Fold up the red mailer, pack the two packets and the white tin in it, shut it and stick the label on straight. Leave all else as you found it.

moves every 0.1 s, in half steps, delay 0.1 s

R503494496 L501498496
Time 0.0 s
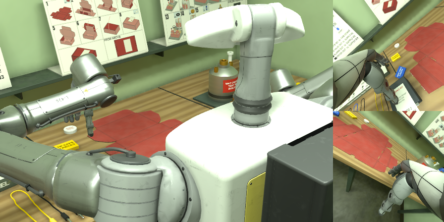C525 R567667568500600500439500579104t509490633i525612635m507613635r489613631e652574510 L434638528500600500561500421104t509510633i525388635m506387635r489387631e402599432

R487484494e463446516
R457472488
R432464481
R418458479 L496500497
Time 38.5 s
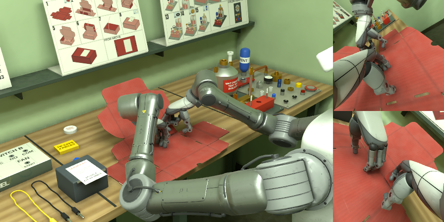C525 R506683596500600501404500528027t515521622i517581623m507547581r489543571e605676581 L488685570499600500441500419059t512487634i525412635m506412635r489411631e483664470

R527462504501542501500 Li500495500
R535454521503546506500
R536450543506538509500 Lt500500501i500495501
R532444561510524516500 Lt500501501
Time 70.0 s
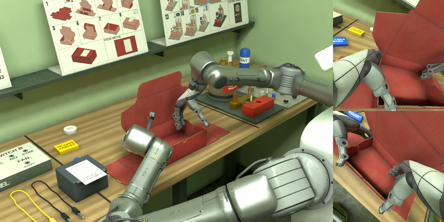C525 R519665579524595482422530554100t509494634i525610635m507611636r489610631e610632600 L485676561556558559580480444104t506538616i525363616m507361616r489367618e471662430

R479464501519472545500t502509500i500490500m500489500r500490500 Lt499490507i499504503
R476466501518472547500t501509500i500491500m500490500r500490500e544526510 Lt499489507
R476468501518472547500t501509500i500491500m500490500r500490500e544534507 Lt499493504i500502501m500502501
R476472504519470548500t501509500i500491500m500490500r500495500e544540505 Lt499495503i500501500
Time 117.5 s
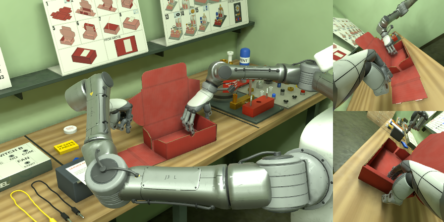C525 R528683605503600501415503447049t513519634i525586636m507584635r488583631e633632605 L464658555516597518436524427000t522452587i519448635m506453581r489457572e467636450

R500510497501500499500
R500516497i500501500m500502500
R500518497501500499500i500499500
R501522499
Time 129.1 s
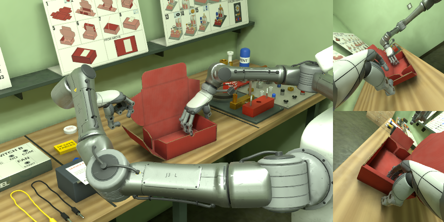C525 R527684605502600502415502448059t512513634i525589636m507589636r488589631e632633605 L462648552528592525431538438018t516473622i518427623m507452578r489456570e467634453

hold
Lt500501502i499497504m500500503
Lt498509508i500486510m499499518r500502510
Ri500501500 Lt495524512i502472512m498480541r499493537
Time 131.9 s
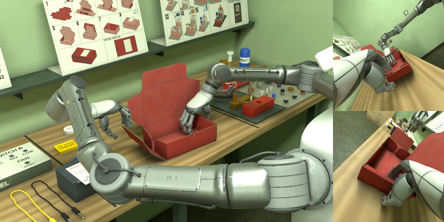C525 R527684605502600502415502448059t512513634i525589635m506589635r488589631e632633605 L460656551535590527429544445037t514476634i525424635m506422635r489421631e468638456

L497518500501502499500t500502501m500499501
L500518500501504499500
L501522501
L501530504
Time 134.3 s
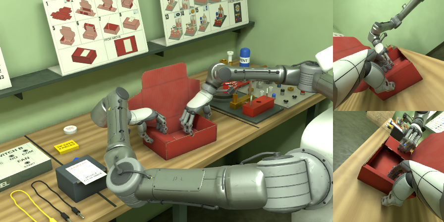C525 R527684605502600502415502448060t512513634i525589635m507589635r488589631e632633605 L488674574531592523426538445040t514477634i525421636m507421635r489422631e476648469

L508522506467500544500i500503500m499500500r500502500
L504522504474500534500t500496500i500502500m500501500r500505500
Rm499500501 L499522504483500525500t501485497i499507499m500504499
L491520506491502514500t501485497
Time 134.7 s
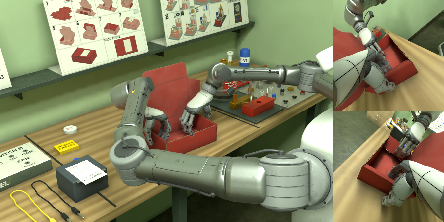C525 R527684605502600502415502448060t512513634i525590635m507589635r488589631e632633605 L489679574501600500419500441039t514477634i525422636m506421635r489424631e477638476

Ri501501500 L490520507496504507500t501485497i500508498m500505499r500503500
L491516508t500487497i500507498m500504499
L494510508t500487497i500506499m500504500r500503500
L496510507t500487497i499507499m500504500
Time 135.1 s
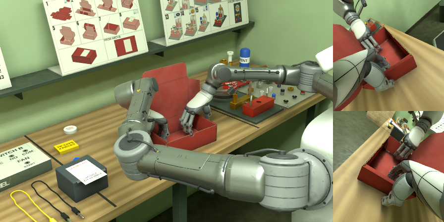C525 R527685605502600502415502448059t512513634i524589635m507589635r488589631e632633605 L486683575493600495419491442025t516469633i525428634m506427634r489428631e479637480

Rm500500501 L496510504500500500500t500486496m500504499r500502500
Lt500484495i499508498m500504499r500503500
L497508503t500483495i499509498m500504499
L496506501t499483495m500504499r500503499
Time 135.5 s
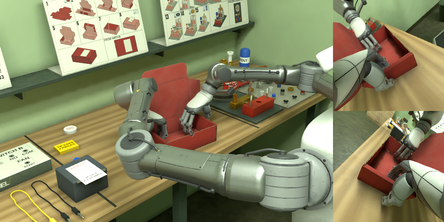C525 R527685605502600502415503448059t512513634i524589635m506589635r488589631e632633605 L485683575493600495419491442020t516466633i525430634m507429634r489430631e480637481

Lt499482495i499509498m500505499r500504499
L499506501t499482494i499510497m499505498
Ri502502501 L499506501t499481494i498512497m499506498
Lt499480493i498512496m500507498r500504499
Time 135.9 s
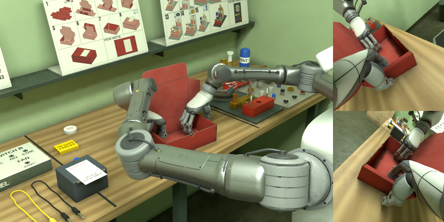C525 R527685605502600502415502448059t512513634i524589635m507589635r488589631e632633605 L485684575493600495419491442017t516464633i525432635m507431634r489432631e480637481

Lt499479493i498512496
Lt499478492i499513496r500504499
Lt499477492m499507498
Rm499500501 Lt499476491i498513495m499507497r500504499
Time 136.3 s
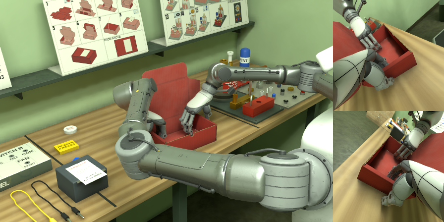C525 R527684605502600502415502448059t512513634i525589636m507589635r488589631e632633605 L485684575493600494419491442014t516463632i525433634m507432634r489433631e480637481

L499502501503500497500t499475490i498513495r500504499
L499500501506500492500t498475490i498514495m500507497r500505498
L497498500509500489500t498473489i498516494m500509496
L497498500510500487500t498473489
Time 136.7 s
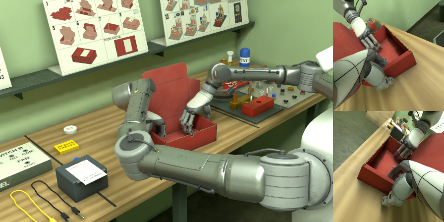C525 R527684605502600502415502448059t512513634i525589636m507589635r488589631e632633605 L484684575495600496419493442012t517462632i525434634m506433634r489434631e480637480

L497496500510500487500t498472488i497517493m499510496r500505498
L497494500510500487500t498471487i497518493
L497494500510500487500t498471487m500510496r500506498
Ri502502500 L499494499510500487500t498470486m500510495
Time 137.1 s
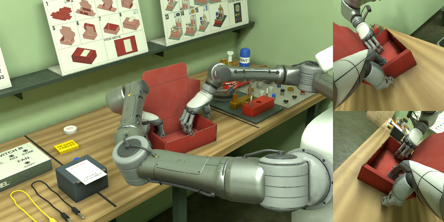C525 R527684605502600502415502448059t512513634i525589636m506589635r488589631e632633605 L484683575503600502418504442011t517461632i524435634m506434634r489434631e479640478

L499492499510498487500t498469486i498519492m500511495
L499490499510498487500t498470486
L499492499507500490500t497470486
L500494500t497470486i498518492r500507497
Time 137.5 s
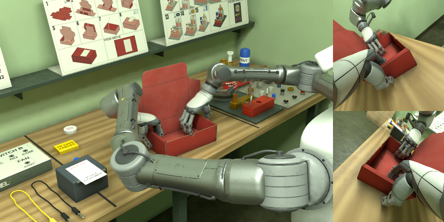C525 R527684605502600502415502448059t512513634i525589635m506588635r488589631e632633605 L484683575511599508419514443009t517460632i524435635m507434634r489434631e478643475

Rm500501501 L500494500503500497500t496471486
Lt496471486
L501498501499498504500t496471487
L504500501491498511500t495472487
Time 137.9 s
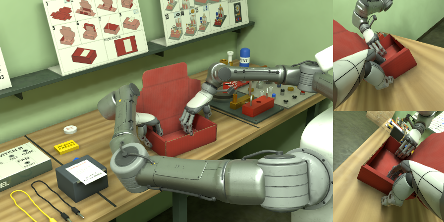C525 R527684605502600502415502448059t512513634i525589635m507588635r488589631e632633605 L484683575514599510419517443009t517460632i524435634m507434634r489434631e478643475

Rm499502501 L506502503489500517500t495472487
L506504503487500518500t495471487i498517493r500506498
L504502501491500514500t495471486
Ri502502501 L501502501496500507500t494471487
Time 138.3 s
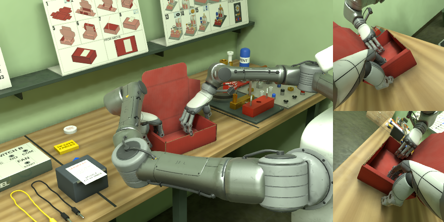C525 R527685605502600502415503448059t512513634i525589635m506589635r488589631e632633605 L484683575503600502418503442008t517460632i524437634m507436634r489436630e479640478

Lt494471487
Lt494471487
Lt493471486i499515494
Rm500501501 L501502501t493471486
Ri501502501 L503502503t493471486i498514494
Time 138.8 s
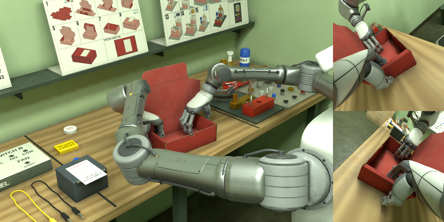C525 R527684605502600502415502448060t512513634i525589636m506589635r488589631e632633605 L484683575500600500418500443007t517460632i525437634m507436633r489436630e479639479

L504502504499500501500t492474488i498512495m499507496
Lt494478491i498510496m499506497r500503499
Ri501502500 L506502506499500501500t495489496i499505498m500503498r500502500
L506502506499500501500t500499500i500499500m501500500r500499500e506492511
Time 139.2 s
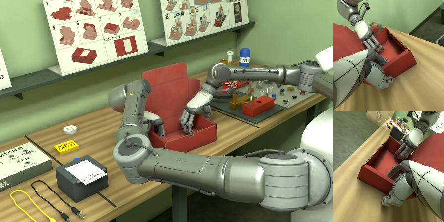C525 R527684605502600502415502448059t512513634i525589636m506588636r488589631e632633605 L484683575499600499418499443008t517461632i525437634m506437633r489437630e479639479

Rm501502501 L506502506499500501500t500499499m500499500
L506504506499500501500m500499500
Rm501502501 L504504504499502501500t501497499r500499500
L504504504497502503500t501496499i500499500m500498500r500498500
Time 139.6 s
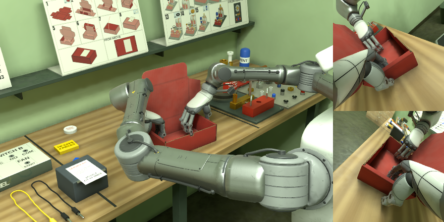C525 R527684605502600502415502448059t512513634i525589636m506588635r488589631e632633605 L485683576497600498418497443015t516467633i525436634m507435633r489436630e480638480

L507506504496500504500t500500499i500494500m500494501r500494500
L507508504496500507500t500502500i500493501m500494502r500495501
Ri500502500 L506506503496500507500t500500501m500501502r500502501
Rm500503501 L501504499t500500501i500497501r500503501
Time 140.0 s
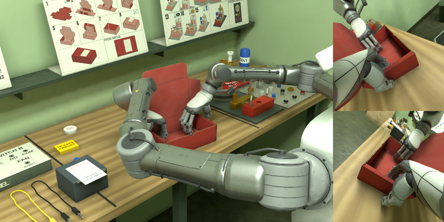C525 R527684605502600502415502448059t512513634i525589635m506589635r488589631e632633605 L486684577493600496418492443026t515472634i525429635m507429635r489430631e481637482

Lt501489498i499503499m500501499r500502500
L497504497t503473491i498512497m499503497
Rm501502501 L497502497t505461484i498519494m499507496
Ri500501501 L500500497t504463483i498516494m499508496r500505498
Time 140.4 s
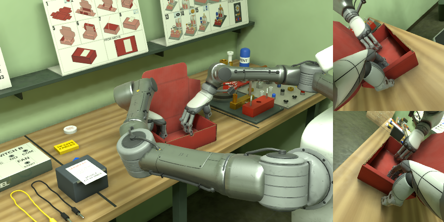C525 R527685605502600502415502448059t512513634i525589635m506589635r488589631e632633605 L485685577492600495418491443016t516466633i524434634m506433634r489433631e481637483

Lt504465484i499515494m500508497
L506496500t503469486i498516494m500508498
Rm500504501 Lt502469486
Ri500505501 L503496500t502470486i498517493m500508497
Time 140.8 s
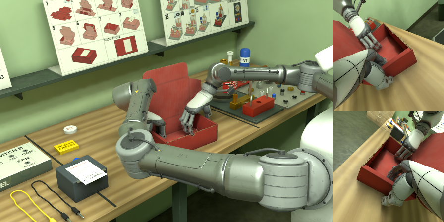C525 R527685605502600502415503448058t512513634i525587635m507588635r488589631e632633605 L484685576492600495418491443008t517460632i524436634m506436634r489436630e481637482

L500494500503500497500t502468484i499518492m500510496
Ri500506500 L500492500506500492500t502468485
L500490500509500489500t502469485
L499488499509500489500t502469485
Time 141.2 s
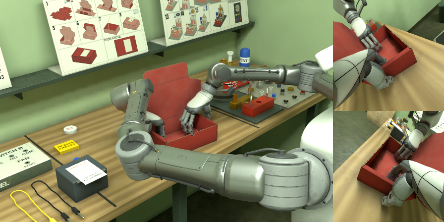C525 R527684605502600501415502447058t512513634i525587635m507589635r488589631e632633605 L484684576496600497418495443006t517459632i525437634m507436634r489436630e480637481

Ri500506501 L500490497509500489500t501470485
Ri500507501 L500490497509500489500t501470485r500503499
L499490499507500487500t501471486m499511495
L499490499507500487500t501471486
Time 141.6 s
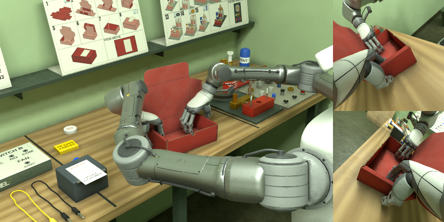C525 R528684605502600501415502447058t512513634i525587635m507589635r488589631e632632605 L484683576504600503418505443006t517458632i525437634m507436634r489436630e479640478

Ri501508501m500503502 L499492499510500487500t500471486i497519492
L499492499510500487500t500471486m499511494
L499490499507500487500t500471486r500504499
Ri501509500 L500490497507500487500t500472486
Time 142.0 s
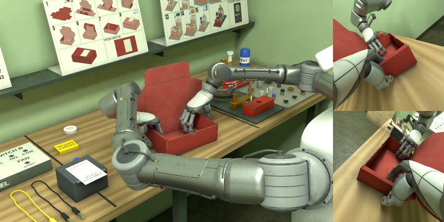C525 R527684605502600501415502447058t512513634i525587636m507588635r488589631e632632605 L484682576513599509419516444005t517458632i525437634m506436635r489435630e479642477

Ri501510500m499504501 L500494497507500490500t499472486
Lt499472486r500505498
L500494500t499472487
Ri501511500 Lt499473487
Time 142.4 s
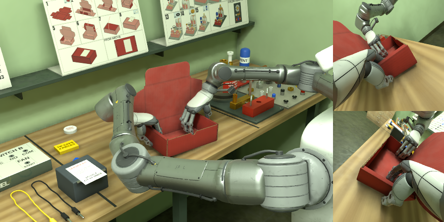C525 R528684605502600501415502447058t512513634i525587635m507589635r488589631e633632605 L484682576518598512420522445005t517457632i525437634m506436635r489435631e478644476

L503494500499500504500t498473487m500511494
Ri501511500 L503498500493500510500t498473487
L504500501489500514500t498473487
Ri501512500 L504502501489500517500t498473487
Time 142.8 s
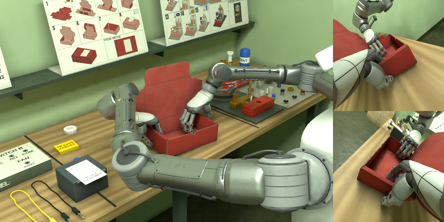C525 R528684605502600501415502447059t512513634i525588635m507589635r488589631e633632605 L484683576513599509419516444004t517457632i525437634m506437634r489436630e479643477

L504500501490500515500t498473487r500504499
L504500501490500515500t498473487e506478517
L504500501493498513500t497473487
Ri501512500 L503498500496498507500t497472487
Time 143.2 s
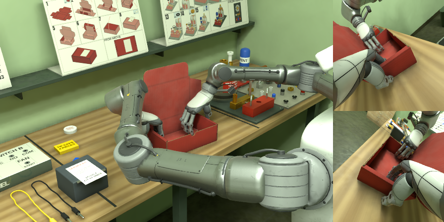C525 R528684605502600502415502447059t512513634i525588635m507589635r488589631e633633605 L484684576502600501418502443004t517458632i525438634m506438634r489438630e479639479

L501496499t497472487
Rm499502502 Lt498469486i496519492m499512495r500503499
Ri501512500 Lt497469486
L501500499499500504500t497469485i498520491
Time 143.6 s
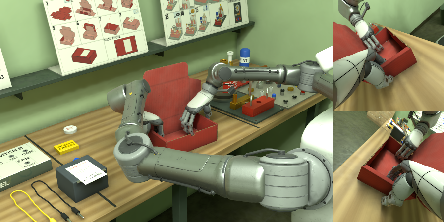C525 R528684605502600502415502447060t512513634i525589635m507590635r488589631e632633605 L484684576500600500418500443004t517459633i522439634m506439634r489438630e479638480

Ri501511499 L501506501493500510500t497468485m500512494
Rm499502501 L501510501489500514500t497468484
Ri501506500 L503514500490500515500t497468484i496518491
Ri500500501 L501520499490500515500t497467484
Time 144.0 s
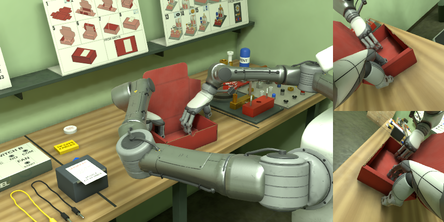C525 R527685605502600502415503447064t512513634i526599635m506589635r488589631e632633605 L484685576492600495418491443003t517459633i526440634m506440634r489439630e481637482

Ri500498500 L501526499487500515500t497467484i496517492m500510495r500501500
Ri500496500m500502502 L500528500490500513500t497466483
Ri500494500 Lt505464481i497515493m500508497r500501500
Ri500492500 L496520496501500496500t505463481r500502500
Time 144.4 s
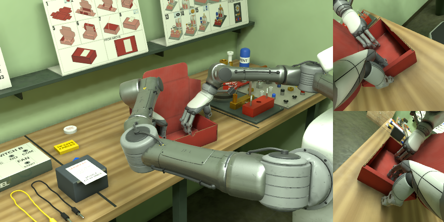C525 R528685605502600502415502447064t512513634i525598635m506588635r488589631e632633605 L484685576483598489420479444003t517461633i525442633m506441633r489440630e482635485

Ri500491501 L494512494507500487500t505463481m500507497
Ri500490501 L493504496510500482500t505463481
Ri499489501m500505503 L493496496511500480500t504464482i499516493r500503499
Ri499488500 L496494496510500485500t504465482m500509496r500504499
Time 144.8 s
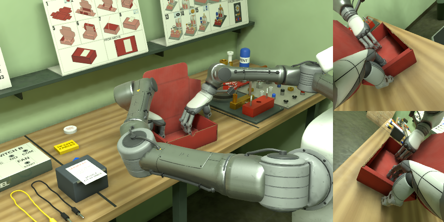C525 R527685605502600502415502447062t512513634i526596635m506587635r488589631e632633605 L484684576492600495418491444004t517459633i522440633m506439634r489439631e481636483

Ri499487500m500506502 Lt504466482i499518492r500505498
Ri499487500m500507502 Lt504466483
Ri499489500m500508502 Lt504466483i499519491m500511495r500506498
Lt504466483
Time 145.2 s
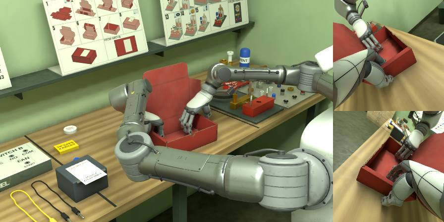C525 R527685605502600502415502447060t512513634i525592635m506587635r488589631e632633605 L484684576497600498417497444003t517458633i523439634m506439634r489439631e480638481

Ri499489499m500508502 L500500500499498504500t504466482
Ri499489499m500509502 L501506499496500507500t504466482
L501510499494500508500t504466482
L501516499493500510500t505466482
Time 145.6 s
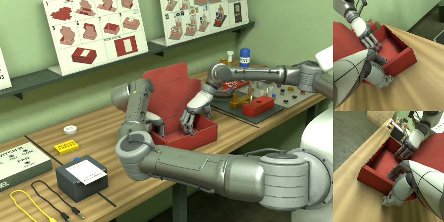C525 R528685605502600502415502448056t512513634i524582635m506589635r488589631e632633605 L484684576494600496418493443003t517459633i527440634m507439634r489440631e480638481

Ri500500501 L501520499493500510500t505465482
Ri500502501 L500526500491500508500t505465482
Ri500504501 L500530500491500508500t505464482m499509496
Ri500506500 L499536499491502508500t505464481i495515493m499508496
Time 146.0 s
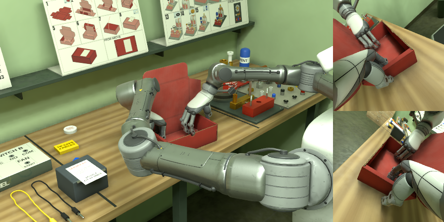C525 R528684605502600502415503448056t512513634i524581635m506590635r488589631e632633605 L484685576487599492419485443003t517460633i527441633m507441633r489441630e481636483

Ri501507500 L497538497493502507500t505463481i495514494
Ri501508500m501505502 L497536497t505463481m499507497
Ri501507501 L496528496501500496500t505463481
Ri500507501 L493518496506500486500t505462481e493510487
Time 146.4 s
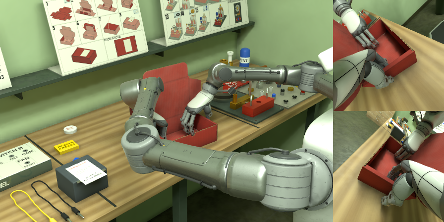C525 R528684605502600503415503448058t512513634i525586635m506590635r488589631e632633605 L485685576483598490419480444003t517461633i525442632m507441633r489442630e483635485

L492506494510500482500t505463481i497514494
Ri500508500m501504502 L493496496511500480500t505463481
Ri500509500 L496494496509500486500t504464481i496516493
L497494497504500493500t504464482m499509496r500505498
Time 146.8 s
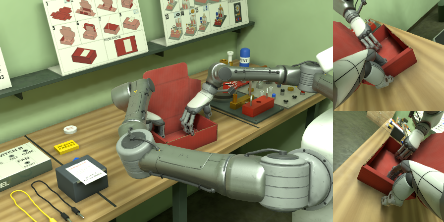C525 R528685605502600502415502447058t512513634i525586635m507590635r488589631e632633605 L484684576495600497418494443003t517459633i525440634m507440634r489440631e480637482

Ri500509501m500504503 Lt504465482
Lt504466483i499518492m499510495r500506497
Ri500508500m499504502 Lt504466482
R501506496t500498500i500509500m499506502r500502500 Lt504466482i499518491
R503480494i500509500m499507502e492478500 Lt504466483
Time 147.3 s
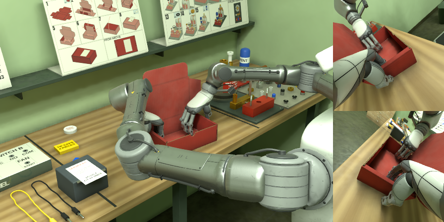C525 R528684605502600502415502447060t512513634i525589636m507589636r488589631e633633605 L484684576497600498417496444003t517459633i523439634m506439634r488439631e480637481

R503446492501500496500i500501500 Lt503466483
R507416487499502501500t500499500i500495500m500500499 Lt503466483r500504498
R509410475494502508500i500494500m500496498 Lt503467483i501521490r500501500
R505414462490500518500m500496498 Lt503467483
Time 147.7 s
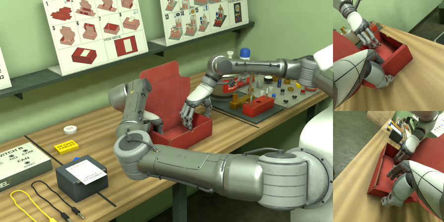C525 R528674604503600502415503448067t512512634i525595636m506595637r488591631e633626606 L483684576497600498418496443003t517458633i520438634m506440634r488443629e480637480

R498424446484500524500i500498500 Lt502467483i498520491
R493434433480500531500e533506502 Lt503465482i492512495r500507497
R493454445483500525500 Lt503464482
R497480475490500513500 Lt503465483i494516493r500506498
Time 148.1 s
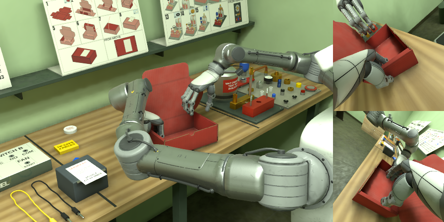C525 R527657593485599492416483449064t512511634i525591636m506591635r488591631e641624606 L484684576497600498418496443004t517459633i527440634m506440634r488439631e480637480

Lt503467483i497520491m500510495r501503499
Lt502467483i498521490
Lt502467483
R501498496 Lt502466482i494518491
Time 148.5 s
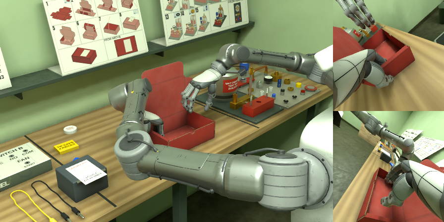C525 R526655590480597488417476450064t512511634i525591636m506591635r488591631e643625606 L484684576497600498418496443003t517459633i527439634m506440634r489441630e480637481

Lt503465482i493515493
R500498494 Lt503465482
R500498494 Lt503466483i496518492
Lt503466483i495518491
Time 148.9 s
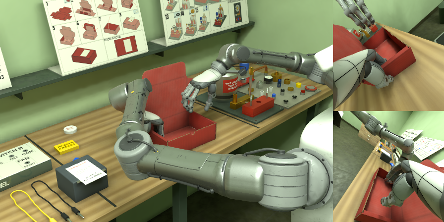C525 R527655590480597487417476450064t512511634i525591636m506591635r488591631e643625606 L484684576497600498418496443003t517459633i526439634m507440634r489441631e480637480

Lt503466483i497519491
Lt503467483i500520490m499510494
Lt502467483
Rt501509501i501510499m500504501r500501500 Lt502467483i496519491
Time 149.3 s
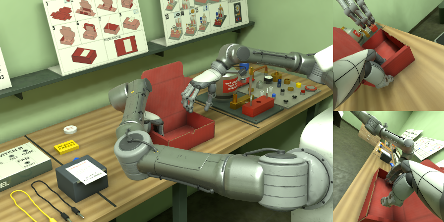C525 R526655589480597487417476450064t512511634i525591636m506591635r488591631e643625606 L484684576497600498418496443003t517459633i525439634m506440634r489441630e480637480

Rt507540499i502530493m500520501r500513500 Lt502466483m500510495
Rt512566487i503550480m500547495r497536495 Lt502467483
Rt516578467i503545475m499563478r495545488 Lt502467483i502521490
Rt512554468i501527481m498547475r494546476 Lt502467483r499500500
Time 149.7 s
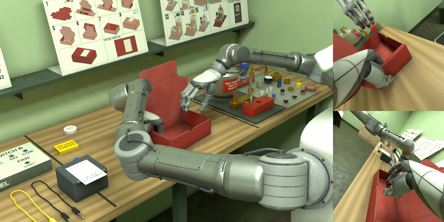C525 R526655589480597487417476450054t518550633i527624628m506617637r488609631e643625606 L484684576497600498418496443003t517459633i518439634m506441633r489443630e480637480

Rt506527479r496528480 Lt502467483i499521490
Rt501505496i500505495m500504496r498509493 Lt502465482i492512494r500505498
Rt499497502i497493508m500491508r499497502 Lt502464482
Rt498487502i490460526m499449524r501474517 Lt502465483i494515493
